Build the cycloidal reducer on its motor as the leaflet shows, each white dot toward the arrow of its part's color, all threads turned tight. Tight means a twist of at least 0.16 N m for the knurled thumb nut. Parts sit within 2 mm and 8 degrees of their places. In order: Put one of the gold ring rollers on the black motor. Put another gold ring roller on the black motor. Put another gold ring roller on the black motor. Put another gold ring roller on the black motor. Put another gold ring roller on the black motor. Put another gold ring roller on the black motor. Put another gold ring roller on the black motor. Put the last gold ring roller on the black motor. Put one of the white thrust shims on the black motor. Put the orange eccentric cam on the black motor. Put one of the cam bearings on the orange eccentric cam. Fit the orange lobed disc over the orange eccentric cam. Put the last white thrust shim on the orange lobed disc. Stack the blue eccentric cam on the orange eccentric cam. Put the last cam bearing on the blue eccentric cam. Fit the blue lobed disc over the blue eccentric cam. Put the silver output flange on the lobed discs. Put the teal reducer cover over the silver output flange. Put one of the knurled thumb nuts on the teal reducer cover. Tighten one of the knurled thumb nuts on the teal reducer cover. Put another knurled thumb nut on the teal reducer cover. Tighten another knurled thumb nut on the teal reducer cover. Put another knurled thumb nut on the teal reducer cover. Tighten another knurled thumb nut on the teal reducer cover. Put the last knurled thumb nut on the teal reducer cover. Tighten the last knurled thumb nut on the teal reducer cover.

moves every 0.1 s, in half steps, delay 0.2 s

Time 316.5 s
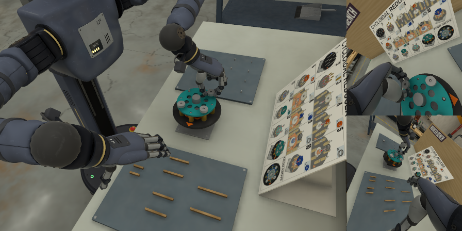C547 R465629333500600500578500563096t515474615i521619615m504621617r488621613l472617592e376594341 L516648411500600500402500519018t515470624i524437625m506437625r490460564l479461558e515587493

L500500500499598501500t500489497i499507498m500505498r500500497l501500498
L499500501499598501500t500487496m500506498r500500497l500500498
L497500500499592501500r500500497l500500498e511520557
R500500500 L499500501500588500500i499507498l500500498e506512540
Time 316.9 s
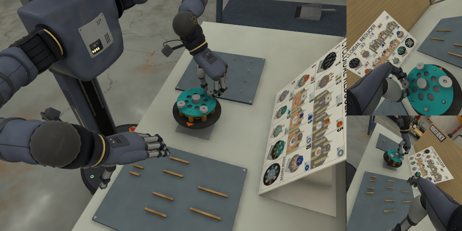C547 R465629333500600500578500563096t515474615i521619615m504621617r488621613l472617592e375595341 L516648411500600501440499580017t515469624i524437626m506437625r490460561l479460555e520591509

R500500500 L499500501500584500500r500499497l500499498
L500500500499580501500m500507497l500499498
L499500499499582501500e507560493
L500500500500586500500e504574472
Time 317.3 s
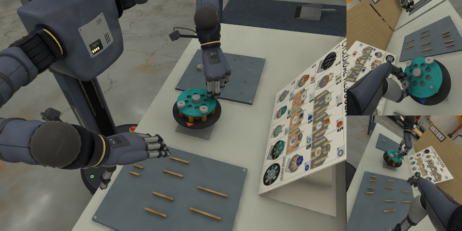C547 R465629333500600500578500563096t515474615i521619615m504621617r488621613l472617592e376594341 L516648411500600501497499600017t514469624i524438625m506437626r490459557l478459552e521596515

L499500501500590500500t502487496r500499499l500499499
L497500500500594500500
L497500500500592500500t501491498i499504499m500504499
L496500501500578500500t500498500i500501500m500501500r500500501l500501501
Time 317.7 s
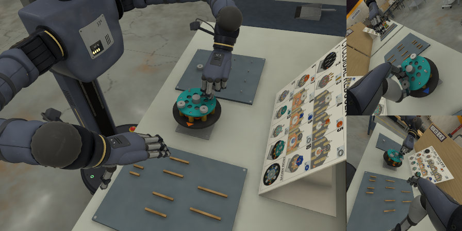C547 R465629333500600500578500563096t515474615i521619615m504621617r488621613l472617592e376595341 L516648411500600500559500581018t515470624i524438625m507437625r490458556l478458551e521609506

L496500501500548500500t500501500i500499500m500499500r500501501
L499500501500502500500t500501500i500497500m500497500e500492500
L501500501501458499500t500502499i500495500m500495500e509488540
R499498501 L501500501501424499500
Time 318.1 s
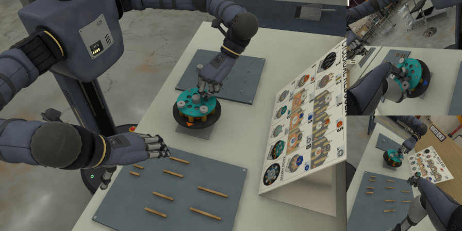C547 R465629333500600500578500563096t515474615i521619615m504621617r488621613l472617592e376595341 L515648411499600500582501557022t514473625i524437625m507436625r490459557l478459552e519610497

L499502501500406497500m500498500e512474577
L500498500499404499500r500500503l500500502
R500500500 L499498501497412500500l500500503e501450550
L500498500499416499500r500501503l501501503
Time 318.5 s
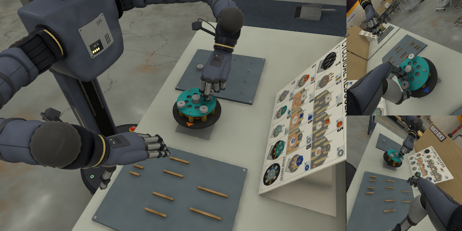C547 R465629333500600500578500563096t515474615i521619615m504621617r488621613l472617592e376595341 L516648411500600501534499594027t514474624i524433625m507433625r490459558l478459552e522605511

L501498501500416500500r500501505
L500500500499416501500l501502503e492448494
L500500500500414500500r500499503
L499498499500410500500r500500502l500501502
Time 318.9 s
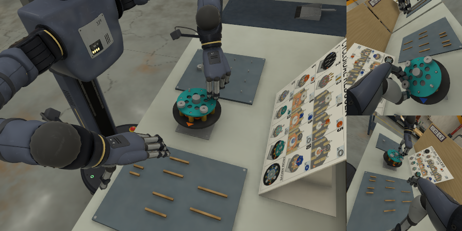C547 R465629333500600500578500563096t515474615i521619615m504621617r488621613l472617592e376595341 L516648411500600500473500596027t514474624i524433625m507433625r490460563l479461556e521594514

L499500499500404500500l500500502e485468441
L499500499500396500500r500500501
L500500500501390499500e473476406
L500500500501386499500
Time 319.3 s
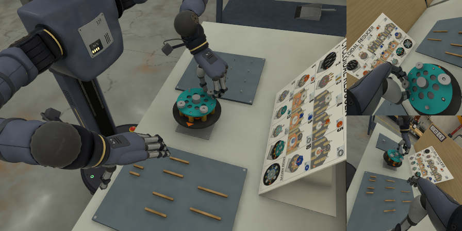C547 R465629333500600500578500563096t515474615i521619615m504621617r488621613l472617592e376595341 L516648411499600500417500556027t514474624i524433625m507432625r491460565l479461559e517587503

L500498500501396499500t501494501i500505500m500505500e466496407
L497500500501418501500t501491501
L499500501501446501500t501496500i500506500m500506500
L499500501501474501500i500502499m500502499
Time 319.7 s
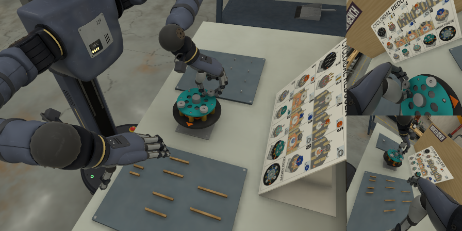C547 R465629333500600500578500563096t515474615i521619615m504621617r488621613l472617592e376595341 L516648411500600499402500481019t514470625i524436626m507436626r491460566l479461559e511586485

R500498503 Lt501493498i499504499m499504498
Lt502488496i498505498m499505497r500500497l501499498
Lt502490497m500504498
Lr500500497l501499497
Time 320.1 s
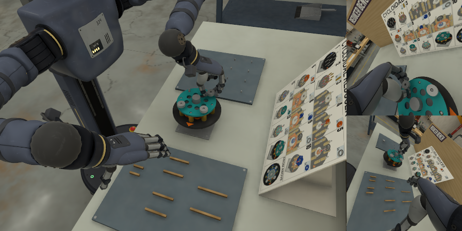C547 R465629333500600500578500563096t515474615i521619615m504621617r488621613l472617592e376595341 L516648411500600500403500475018t515469624i524437626m506437625r491460565l479461559e510586482

Lt501492498r500500497
L500498503l500500498
Lr499500497l500500498
hold
Lm500503499r500499497l500500498
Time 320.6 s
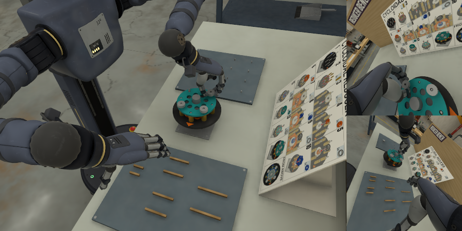C547 R465629333500600500578500563096t515474615i521619615m504621617r488621613l472617592e375595341 L516648411500600500403500475018t515469624i524437625m506437625r490460560l479460555e510586482

Ll500499498
L500500503t501489497i499506498m500504499r500499498l500499498
L500500503500510500500t501488497i499507498
L500500503500526500500m500505498r499499499l500499499
L500500503500554500500t501487496l500499499e516488542
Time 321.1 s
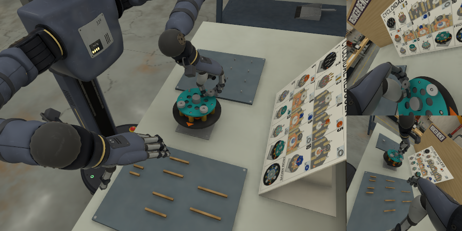C547 R465629333500600500578500563096t515474615i521619615m504621617r488621613l472617592e375595341 L516648411500600500403500476017t515469624i524437625m506437625r490459557l479459552e510586483

L500500503500580500500r500499499
L500500503500594500500
R501500501 L500500503500600500500e527510588
L499500501499600501500
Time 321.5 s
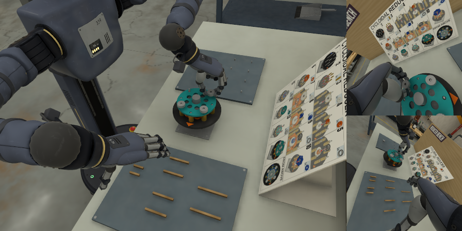C547 R465629333500600500578500563096t515474615i521619615m504621617r488621613l472617592e375594341 L516648411500600500402500520017t516468624i524437625m506438625r490458556l478458551e515586495

L499500501499598501500t499489497i499508498r500499500
L499500501499594501500e515524565
L499500501499588501500e507512544
L499500501499584501500
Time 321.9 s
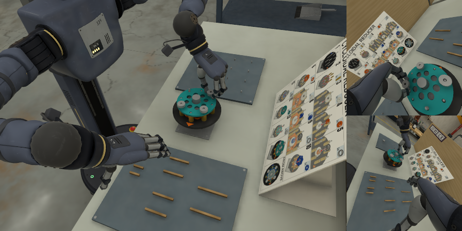C547 R465629333500600500578500563096t515474615i521619615m504621617r488621613l472617592e376595341 L516648411500600501440500580017t515468624i524436626m506437625r490458556l478458551e519590511

L499500501500582500500
L497500500500580500500
L497500500499582501500e509580484
L499500501500588503500t502489497
